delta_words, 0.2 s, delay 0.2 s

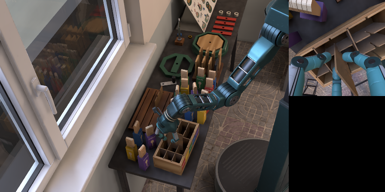R -8 1392 1021, 3 100 5, 99 -4 11, 27, tips 0 -22 153, 19 11 153, -19 11 152. Base. Camera 1527, -7 73 68, 100 9 0

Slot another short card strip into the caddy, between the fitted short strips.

R left 6 down 14 away 2 tipnear 8 tipright 20 open 1t500499501i500500500m499500500
